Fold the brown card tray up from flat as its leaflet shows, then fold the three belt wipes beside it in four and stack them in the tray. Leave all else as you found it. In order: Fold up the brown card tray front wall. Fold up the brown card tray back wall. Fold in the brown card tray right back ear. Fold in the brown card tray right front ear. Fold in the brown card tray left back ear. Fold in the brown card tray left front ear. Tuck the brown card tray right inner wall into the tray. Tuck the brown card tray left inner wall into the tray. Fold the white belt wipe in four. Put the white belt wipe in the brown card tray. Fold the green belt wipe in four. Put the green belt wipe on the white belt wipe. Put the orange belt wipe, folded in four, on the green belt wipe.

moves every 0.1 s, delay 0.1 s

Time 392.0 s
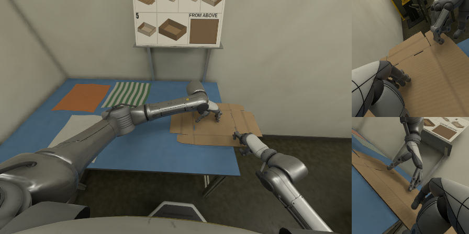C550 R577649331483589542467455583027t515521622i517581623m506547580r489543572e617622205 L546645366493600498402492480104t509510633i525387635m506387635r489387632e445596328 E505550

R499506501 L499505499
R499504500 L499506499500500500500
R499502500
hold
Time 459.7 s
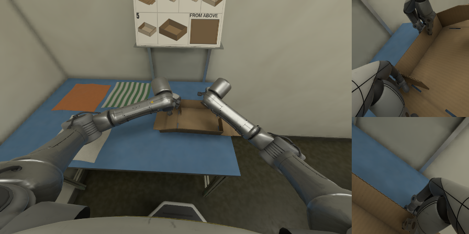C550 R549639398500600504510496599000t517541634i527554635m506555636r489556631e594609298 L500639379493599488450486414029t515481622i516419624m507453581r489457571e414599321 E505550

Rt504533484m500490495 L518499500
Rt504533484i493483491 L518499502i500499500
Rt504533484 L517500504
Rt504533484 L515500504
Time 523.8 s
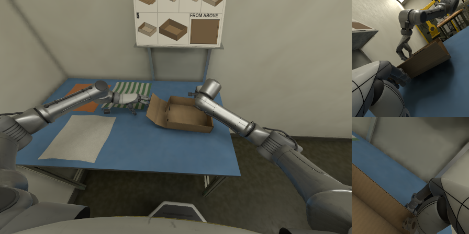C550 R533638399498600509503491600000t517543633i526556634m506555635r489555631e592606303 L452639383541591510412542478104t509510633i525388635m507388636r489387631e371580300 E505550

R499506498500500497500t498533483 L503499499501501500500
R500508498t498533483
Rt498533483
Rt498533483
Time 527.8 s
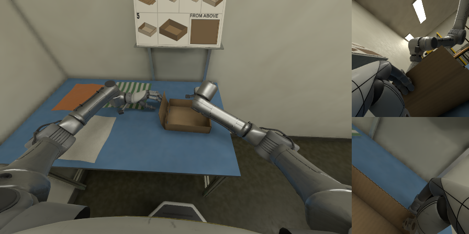C550 R532640399501600509502491600000t517543633i521556634m506555635r488554630e590606303 L474633388576565505435576496055t513485634i524415635m506412635r489413631e392600308 E505550

Rt492532483i500484492r500496498 L511497500500502497500e511500509
Rt492533484i498487495 L511497500500502497500m500501500
Rt492532484i498488495 L510498499500502499500i501497501m500502500
Rt492532484i498487494 L510498499500502501500
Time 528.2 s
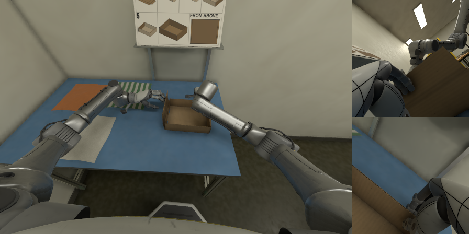C550 R533639399501600509502491600000t517543633i524556634m506555635r488554630e590606303 L478632388578562503438578498054t513485634i524416635m506413635r489413631e395600310 E505550

Rt492532484 L510498499500502501500i501496501
Rt492532484 L511498499
Rt492532484 L511498498500502501500i500497500
Rt492532484 L511498498
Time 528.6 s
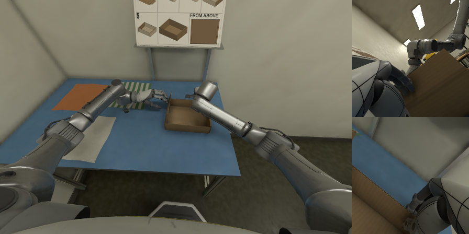C550 R533639399501600509502491600000t517542633i524556634m506555635r488554630e591606303 L482632387577563500437577500053t513485634i525417636m506414635r489413631e398600312 E505550

Rt492532484 L511498499500501501500i500494500
Rt492532484r501496498 L510499499500501501500i500493500
Rt492532484 Li500492500
Rt493532484 Li500492500
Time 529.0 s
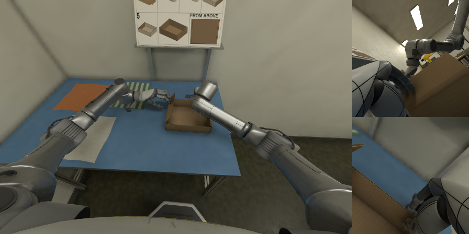C550 R533639399501600509502491600000t517542633i524556634m506555635r489554630e590606303 L485632387577564499436577501054t513485634i525416635m506414635r489413631e400600313 E505550

Rt492532484
Rt492532484m499488493 Li500494501
Rt492532484 L504500499501500502500
Rt492532484m500486492 L506500499501500504500
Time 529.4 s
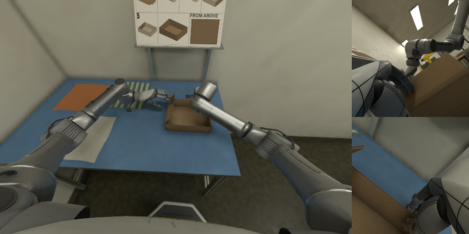C550 R533639399501600509502491600000t517542633i524556634m503554634r489554630e591606303 L485632387577564499436577501055t513485634i525412636m506414635r489413631e400600313 E505550

Rt493533484m502484490 L509499499500501506500
Rt493532484m501485491 L512500499500501509500
Rt492532484m499489494 L513501499501501511500
Rt493533484i498488495 L512500499501502511500i500499500e502484512
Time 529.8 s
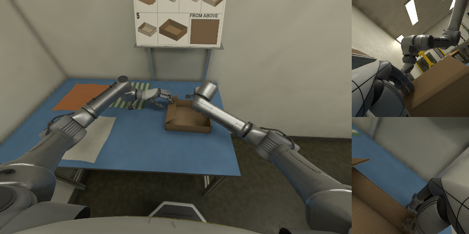C550 R533639399501600509502491600000t517542633i525556634m508554634r489554630e590606303 L489632387569572498428569503056t513485634i525409636m506416634r489413631e399596316 E505550

Rt493533484m498490495 L511501499500502511500i500503500
Rt492532484m497491495 L510502499500501511500i500504499m500497501
Rt492532484i497489495m498490495 L509503499501501511500
Rt492532484m499487493 L508503499501501511500i500502500m500497502
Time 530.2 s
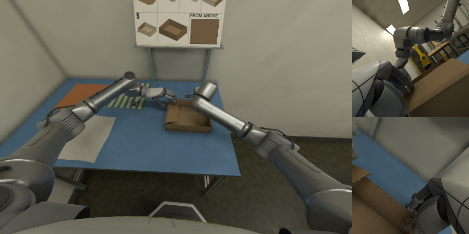C550 R533639399501600509502491600000t517543633i526556635m506555635r489555630e590606303 L492633387557582497418557505055t513485634i525413635m506415635r489413631e400590320 E505550

Rt492532484 L507502499501501511500
Rt492532484m498489494 L505502499500501511500m500498501
Rt492532484 L504502499501501511500
Rt492532484m499488493 L504502499501501511500
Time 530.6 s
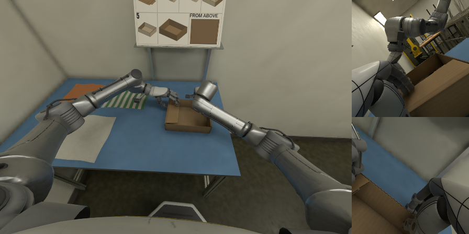C550 R532639399501600509502491600000t517542633i525556635m505555635r489555630e590606303 L493635387543590497410543507055t513485634i525414636m506412636r489413631e400584323 E505550

Rt492532484m500486492 L503502499501501510500
Rt492532484m499488493 L503501499501501507500m500501500
Rt492532484m497491495 L501501499500500504500e504492505
Rt492532484m498490494
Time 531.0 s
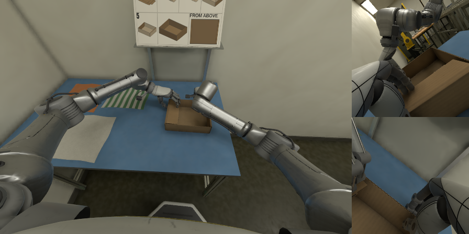C550 R532640399501600509502491600000t517542633i525556634m509555635r489555630e590606303 L494636387534594498406534508055t513485634i525414636m506412636r489413631e401580326 E505550

Rt492532484m497490495
Rt492532485m498489494 Lm500502500
Rt492532484i497488494
Rt492532484m498488493 L501501499501500503500t501496500i500504500m500504500r500504500
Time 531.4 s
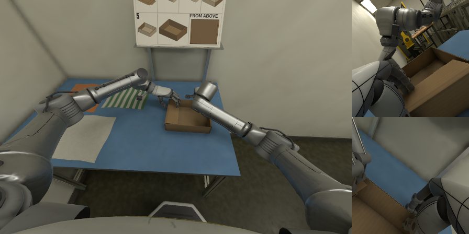C550 R532640399501600509502491600000t517543633i525556634m507555635r489555630e590606303 L494636387534594498406534508055t513485634i525414636m506412636r489413631e401580326 E505550

Rt492532484 L503503498501500508500t501493500i500507500m500508500r500507500
Rt492532484i497488495m499487493 L503504498501500511500t501495500i500505500m500511500
Rt492532484 L502505499501500511500t500501499i500506499m500506499r500505500
Rt492532485 L501505499501500510500t500492498m500501498r500504500
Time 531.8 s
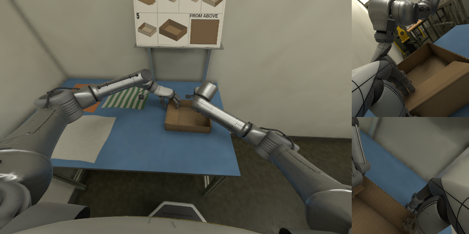C550 R532640399501600509502491600000t517543633i526556634m506555635r489555630e590606303 L494638387521598499403521508046t513482634i525420635m506418636r489420631e403576328 E505550

Rt492532484m499487492 L500505500501500509500t500492499m500500499
Rt492532484 L499505500500500509500t500493500
Rt492532484m498488493 L499505500500500508500t500496500
Rt492532484m497491495 L499505500501500507500t499498500i499503500m500501500
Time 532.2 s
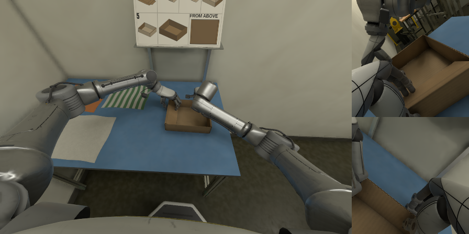C550 R532640399501600509502491600000t517543633i526556635m507555635r489555630e590606303 L493640387509600499401509508041t514477634i525421635m506418635r489423631e406572331 E505550

Rt492532484m498488493 L499504500501500506500t499499500
Rt492532484m500485491r500496498 L499504500501500505500t499499500
Rt492532484m499487493 L499503500501500504500t499498499i500501500m500499500
Rt492532484 Lt499498499
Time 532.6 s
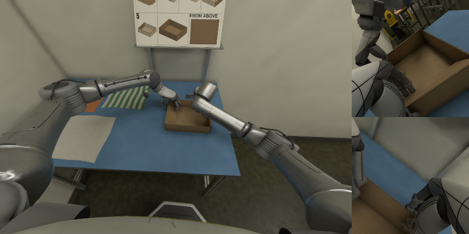C550 R532640399500600509502491600000t517543633i526556635m506555635r489555630e590606303 L492641387501600500400501508039t514475634i524422635m506419635r489423631e407571332 E505550

Rt492532484m499486492 L500501500500500501500t499499500
Rt493532484m500485491 Lt499500500
Rt492532484m499487492 Lt499500500
Rt492532484m497490494 Lt499500500
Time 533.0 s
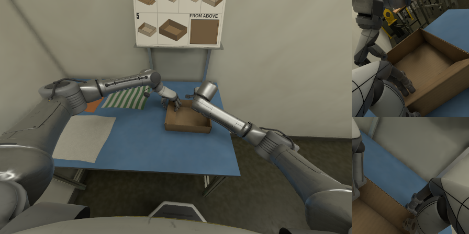C550 R532640399500600509502491600000t517543633i526556635m507555635r489555630e590606303 L492641388501600500400501508039t514475633i525422635m506418635r489423631e407571332 E505550

Rt493532484m498488493 L499501499t499500500
Rt493532484m499487493 L499502500t499500500
Rt493532484 L499503500t499499500
Rt493532484 L498503500t499499500
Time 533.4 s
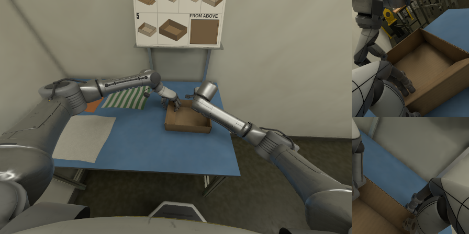C550 R532640399500600509502491600000t517543633i526556635m506555635r489555630e590606303 L492641388501600500400501508039t514475634i525422635m506418635r489423631e408571332 E505550

Rt493532484m499486492 L498503500t499500500
Rt493532484r500497498 L497503500t499500500
Rt493532484m498488493 L497503500t500496500i500504500m500504500r500501500
Rt493532484m497491495 L497504501500500499500t500496500r500504500
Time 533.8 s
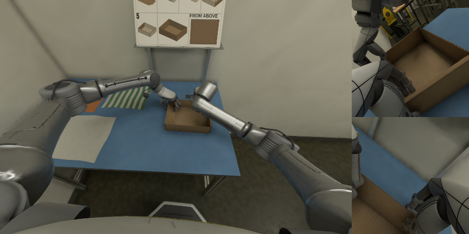C550 R532640399500600509502491600000t517543633i526556635m507555635r488555629e590606303 L491642388501600500400501508037t515474634i525422635m506419635r489423631e407572332 E505550

Rt493532484m499488493r500497499 L497504501500500497500i500505500m500504500
Rt493532484m501484490 L497503500500500495500t500497499i499506499m500503499r500501500
Rt492532484i496487494m497489494 L496501500500500494500t500497499m500503499r500502500
Rt493532484m497491495 L496501500500500496500t500497499m500503500
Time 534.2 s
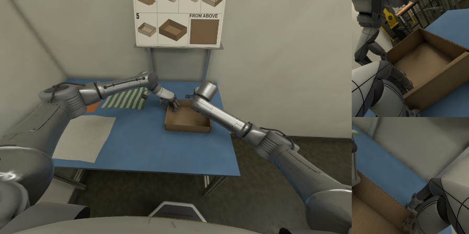C550 R532640399500600509502491600000t517543633i525556635m507555635r488555630e590606303 L490643388507600500401507509029t515469633i525425635m506423634r489425632e405574330 E505550

Rt493532484m498487493 Lt499499500i500505500
Rt493532484i498485493m499486492 Lt499498500r500502499
R500499499500500500500t493532484m498488493 L500499499t500497500i500506499m500502500r500502499
Rt493532484i497486493 Lt500495499i499507498m500503499
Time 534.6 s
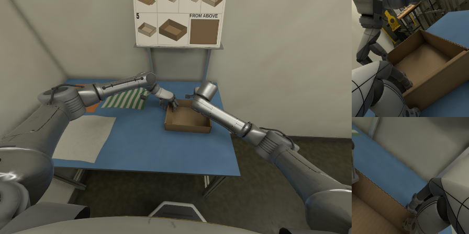C550 R532640399501600509502491600000t517543633i527556635m507555635r488555630e590606303 L490644388508600500401508509025t516467633i525427635m506425635r489427631e405575329 E505550

Rt493532484i496489495 Lt500494499i499508499m500503500
Rt493532484 Lt500492498i499508499m500503500
Rt493532484i496487494 Lt500491498m500503500r500501500
Rt493531484 Lt500490497i499509498m500504499
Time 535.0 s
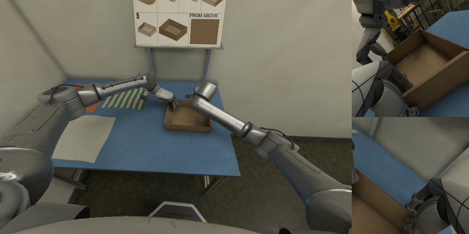C550 R532640399501600509502491600000t517543633i525556635m508555635r488555630e590606303 L490644388508600500401508508021t516465633i525429636m506428635r489428631e405575329 E505550

Rt493531484 Lt500488497i499510498m500504499r500501500
Rt493531484i497486493 L500500499500500499500t500487496i499511497m500505499r500501500
Rt493531484 L500501499499499499500t501486496i499511497
Rt493531485i497486494 L500502499499499498500t501484495i499512496m500505498r500502500
Rt493531484i496487494 L499502499500500497500t501483495i499513496m500506498
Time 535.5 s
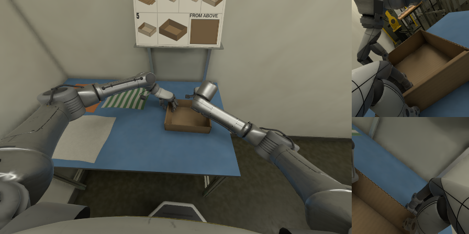C550 R532640399501600509502491600000t517543633i526556634m508555635r488555630e590606303 L490644388510600499401510508020t516465633i525430636m507429635r489429631e405575329 E505550

Rt493531484 L498502499500500496500t501482494
Rt493531485 L497502499500500496500t501481494i498513496r500502499
Rt493531485i497485493 L497502498500500496500t501481493i498514496m499506498r500503499
Rt493531485 L498502499499500495500t501481493i498515495m499507497
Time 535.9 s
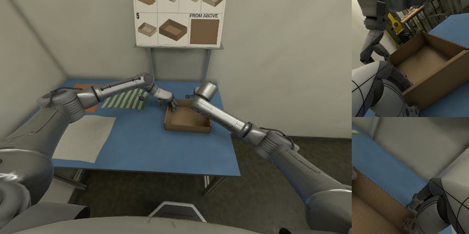C550 R532640399500600509502491600000t517543633i524557635m508555635r488555630e590606303 L489644388516599499402516508018t516463633i525430636m507429635r489429631e403578327 E505550

Rt493531485 L498502499499500495500t501480493i498516495
Rt493531485 L498502499500500496500t501480492i498517494m500508497
Rt493531485m497487493 L499502499500500497500t501479492i498518494m500509497r500504499
Rt493531485 Lt501479492i498519494
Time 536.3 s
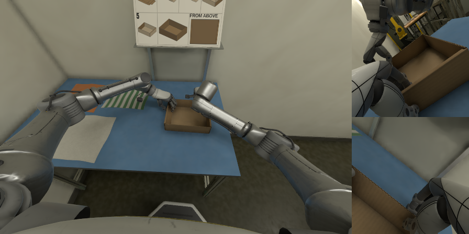C550 R532640399500600509502491600000t517543633i524557634m508555635r488555630e590606303 L489644388522598499403522508017t517462632i525429636m506428635r489429631e403580326 E505550

Rt493531485m499486492 Lt501478491i498519493m500510496
Rt493531484m501483489 Lt501477491i498520493r500505499
Rt493532484 Lt501476491i497521493m499511496
Rt493532484m500484490 L499501498t501475490i497521492
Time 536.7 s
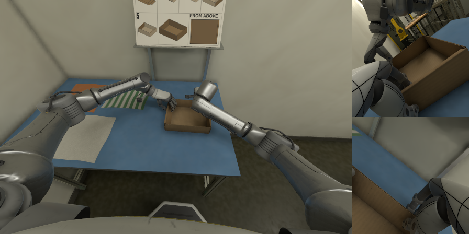C550 R532640399500600509502491600000t517543633i524556634m506555635r488555630e590606303 L489644388522597498403523508017t517462632i526429636m507428635r489429631e403580326 E505550

Rt493532484i498485493m499487492 Lt501474489i497522492r500506498
Rt493532484m498487493 Lt501474488m500512495
Rt493532484m500485491 Lt501473488i498523491
Rt493532484i496487494m503482488 Lt501472488i498524491
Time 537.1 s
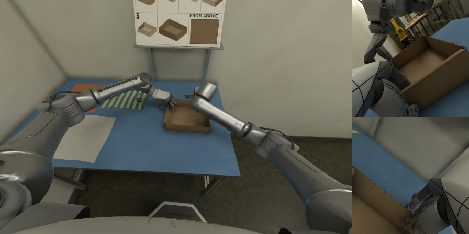C550 R532640399500600509502491600000t517543633i526556634m502555635r488555630e590606303 L489644388522597498403523508016t517461632i525429636m507429635r489429631e403580326 E505550

Rt493532484i496487494m502483489 Lt501471487m499513495
Rt493532484i497486493m501484490 L500500498500499498500t501471487r500506498
Rt493532484i498485493m499486492 L499499498500500496500t501471487
Rt493532484i497486493 L498499498499500495500t501471487
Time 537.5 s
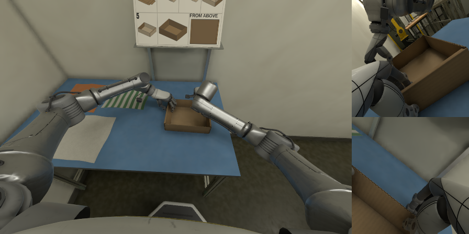C550 R532640399500600509502491600000t517543633i526556634m506555635r488555630e590606303 L489644388524597499403524508016t517462632i527430636m506429635r489429631e402581325 E505550

Rt493532484i496488494m499487492 L499498499499500494500t501471487m500511495
Rt493532484i496488495m497489494 L499497499500500494500t501472487r500505499
Rt493532484i496487494m498487492 L500498499500500494500t501473488
Rt493532484m501484490 L500499498499500494500t500475488i496519492r500505499
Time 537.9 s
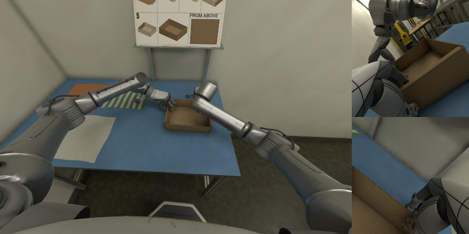C550 R532639399501600509502491600000t517543633i526556635m504555635r488555630e590606303 L488644388532595498405532507008t517458631i527434635m507433634r489432631e401584324 E505550

Rt493532484i496486493m500485491 L501499498499500495500t500475488m499507497
R500500499t493532484i497485493m498487493 L501498499500500496500t500474488i496520492m499509497r500505499
Rt493532484m499485491 Lt500474488i496519492
Rt493532484i498484492 Lt500475488r500505499
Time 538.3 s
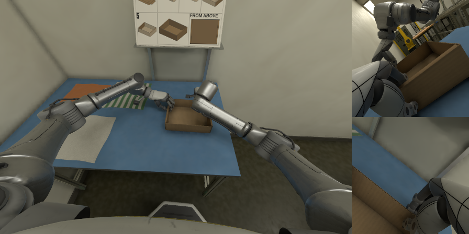C550 R532639399500600509502491600000t517543633i524556634m506555635r488555630e590606303 L488644388537593497408538507004t518456631i526437634m506436634r489434631e401586323 E505550

Rt493532484 Lt500474488r500505498
Rt493532484i497486493m498487492 Lt500474488r500506498
Rt493532484i496487494m498488493 Lt499474488
Rt493532484m498487492 Lt499474488
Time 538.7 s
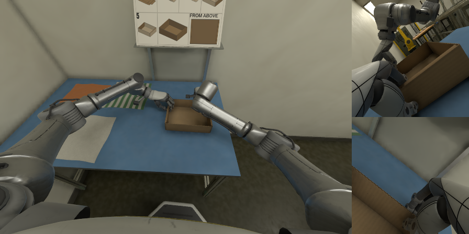C550 R533640399501600509502491600000t517543633i525556634m506555635r488555630e590606303 L488644388537593497408538508004t518457631i524437634m506436634r489435631e401586323 E505550

Rt493531484i497485493 Lt499474488
Rt493532484m496489494 Lt499474488
Rt493532484 L502499499500499503500t499474488
Rt493531484m497488493 L503500499501499506500t498474488
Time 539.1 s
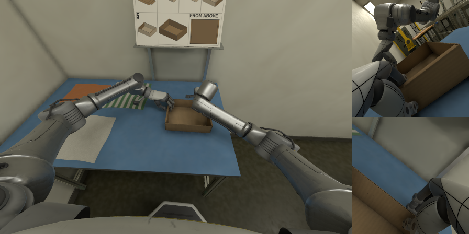C550 R533640399501600509502491600000t517543633i525556634m507556635r488556630e590606303 L488644388537593497407537508004t518457631i524437634m506436634r489435631e402586323 E505550

Rt493531484m499485491 L503500499501500508500t498474488
Rt493531484 L503500499501500509500t498474488e506487509
Rt493531484 L503501499501500509500t498474487
Rt493531484m500485491 L503502499501499509500t498474487
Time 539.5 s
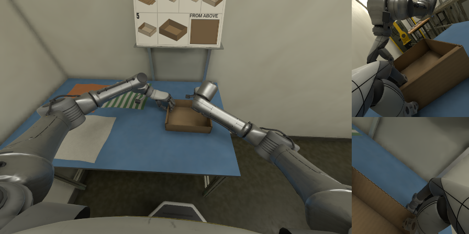C550 R532640399501600509502491600000t517543633i525556634m505555635r488555630e590606303 L489644388525597498404525508004t518457632i524438634m506437633r489436630e402580326 E505550

Rt493531484 L503503499500499509500t497474487
Rt493531484m500484490 L503504499500500510500t497474487i498517493m500506498
Rt493531484 L502505500500500509500t497473487
Rt493531484m500484491 L502505500501499507500t497473487
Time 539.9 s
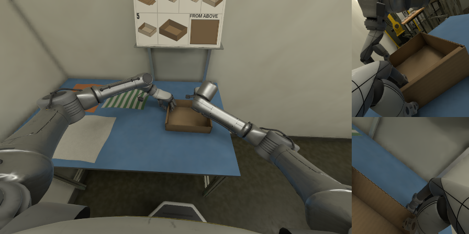C550 R532640399501600509502491600000t517543633i525556634m506555635r488555630e590606303 L489645388512599499401512508004t517457632i524438634m506437633r489437630e405576329 E505550

Rt493531484m499485491 L501505500501499505500t497473487m500505498
Rt493531484 Lt497473487
Rt493531484 Lt496473487
Rt493531484m498487492 Lt496473487
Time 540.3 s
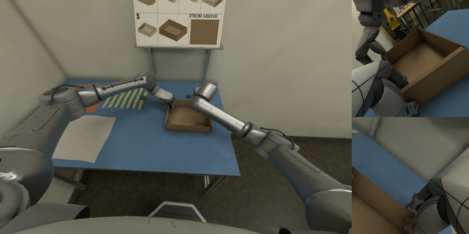C550 R532640399500600509502491600000t517543633i525556634m508555635r488555630e590606304 L489645388507600500401507508004t517458632i524438634m506437633r489437630e405575330 E505550

Rt495524490i498489495m498490495r500498499 Lt497479491i499512495m500504499r500503499
R500498500t497508497i499496498m500496498r500499500 L500504500t498493498i500504499m500501500r500501500
R500497500t500499500i500501500m501500500r500501500 L500503499t500501500i499500500m500499500r500499500
R500496500m501501500 L501502499500500501500i499499500
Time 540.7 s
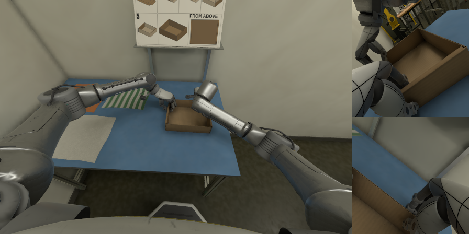C550 R532640399500600509502491600000t517542633i525557634m508556635r488556630e590606304 L489644388507600500401507508005t517459632i524438634m506437633r489437630e405575330 E505550

R500495499i500501500r500501500 L501500499500500502500m500499500r500499500
R500494499t500500499i500501500m500501500r500501500 L501496499500500503500t500500499i500499500m500499500r500498500
R500494498t500498499i500503500m500503499r500503500 L501494499t500502500i500497500m500497500r500497500
R501492498t499493500i500507500m500510500r500509500 L501491499500499501500t499508501i501492500m500493501r500493501
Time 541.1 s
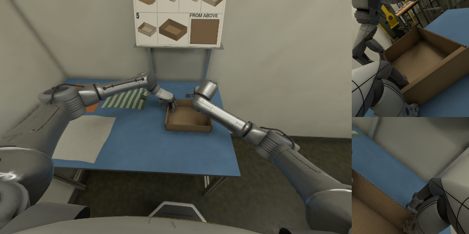C550 R532638399500600509502491600002t517540633i525559635m508558635r488557630e590605303 L489644388504600499400504508009t517461632i523436634m506435633r489435630e406574330 E505550

R501490499t498489501i500511501m499513500r500510501 L500486499t497515502i501488501m500488502r500489501
R500486499t498488502i500512501m499513501r500514501 L500480499500499501500t497515502i501487501m500487502r500487501e499488503
R500483498t498488501i500512500m499511500r500512501 L500476498500498500500t498514501i501488501m500487501r500487500e497486503
R501482497t498489500i500511500m499511500r501512500 L501475498500498500500t498512500i500488500m500488500r500488500e497487502
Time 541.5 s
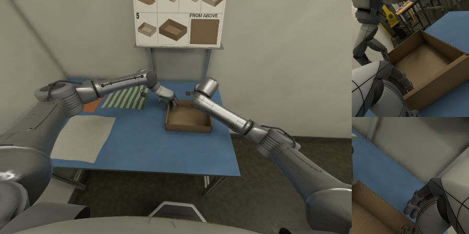C550 R532633399500600509502491600028t515528634i525571635m507572635r488571631e591603305 L489638388503600500400503506038t514476634i524422635m506422635r489421631e403569330 E505550

R501482496t498489500i500511500m500511500r501512500 L500474498500497500500t498511500i500489500m500488500r500489500e497488502
R502484493499501500500t498489500i500511500m500511500r500512500 L498478497500493500500t498510500i500490500m500490500r500490500e491486499
R504486490498502500500t498489500i500511500m500511500r500512500 L496482496500488500500e487489496
R505487488498502500500t499491500i500510500m500509500r500509500 L496483495500485500500m500498500e485490494
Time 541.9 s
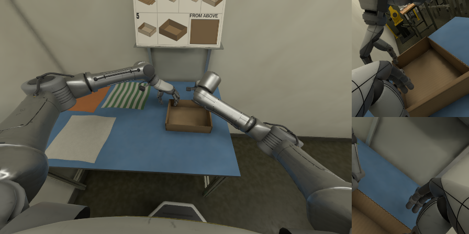C550 R533626397500600508503492600056t513514634i525586635m507587635r489587631e592602305 L489628387503600500400503498066t512490634i525408636m506407635r489407631e398562329 E505550

R505487487498502500500t499495500i500506500 L496485494500485500500e486490494
R504491489498502500500t500499500 L496489495500489500500
R503493493 L498492496500492500500
R502497496 L499496497
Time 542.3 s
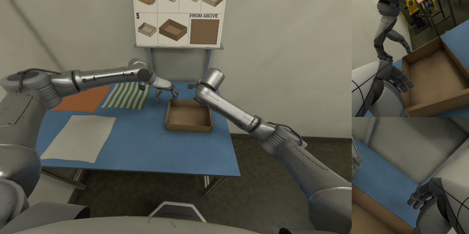C550 R535622392500600506506494600069t512508634i525594635m507594635r489594631e594601305 L487623386503600501402503479069t512491634i525406636m506406635r489406631e393559327 E505550

hold
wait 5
L500499499
hold
hold
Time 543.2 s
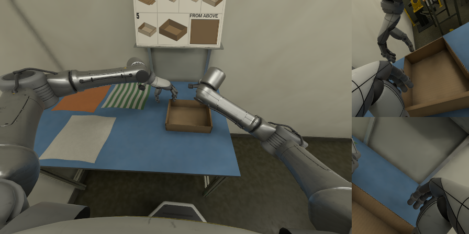C550 R535622392501600506506494600069t512508634i525594635m507594635r489594631e594601305 L487622385503600501403503477069t512491634i525406636m506406635r489406631e393559327 E505550

R495499494500501500500 L495500494500495500500
R489499488 L489501489500491500500
R483499482 L482502485501487500500
R480499479 L478502482501483500500
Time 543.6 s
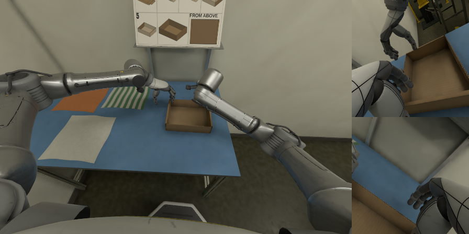C550 R531622388501600506507494600069t512508634i525594635m507594635r489594631e592603304 L482623382503600501406503465069t512491634i525406636m506406635r489406631e386559323 E505550

R478500478 L477502479500482500500
R478501477 L478503479500482500500
R479501477e489506500 L478503480500482500500
R478500478e488505501 L478503481500482500500
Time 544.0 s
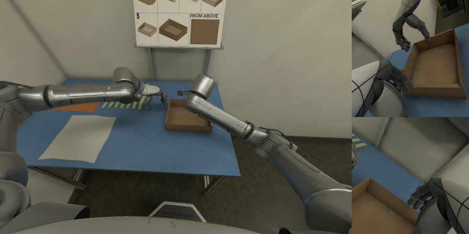C550 R521622378501600506507494600069t512508634i525594635m507594635r489594631e588606304 L472624374503600502419504441069t512491634i525406636m506406635r489406631e375562313 E505550

R478500478e486506501 L478503480500482500500
R479500477500501500500e485507499 L478503480500482500500
R481501475e486507498 L478503480499481500500
R483502474 L478503481500482500500
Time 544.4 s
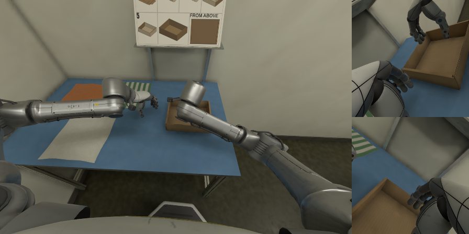C550 R512622369501600506508494599069t512508634i525594635m507594635r489594631e582610303 L462625366503600503439504421069t512491634i525406636m506406635r489406631e367567302 E505550

R485503473499500500500 L478503481500482501500
R487503472 L478503480500482501500
R489504471499500500500 L478503480500482500500
R490505471 L478504480499482500500
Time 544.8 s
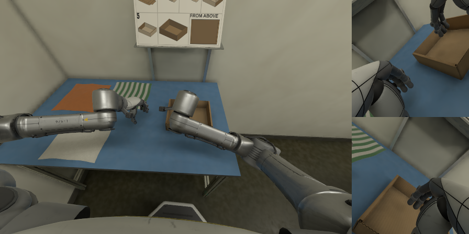C550 R506624357500600506508494599069t512508634i525594635m507594635r489594631e578614300 L452627358502600504462505407069t512491634i525406636m506406635r489406631e362570293 E505550

R490505471498500500500e493508493 L478503481499482501500
R491505472 L479503482499482501500
R493504478 L483502485500486501500
R495502484 L489502489500491501500
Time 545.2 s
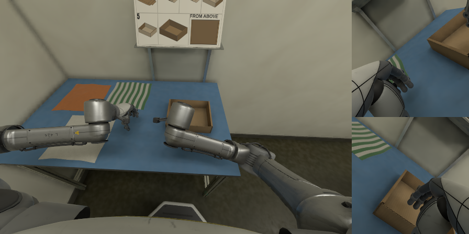C550 R502627346500600504508496600069t512508634i525594635m507594635r489594631e575618297 L443628351501600504487504401069t512491634i525406636m506406635r489406631e358572286 E505550

R498500492 L495501494500495501500
R500500497
R501500499
hold
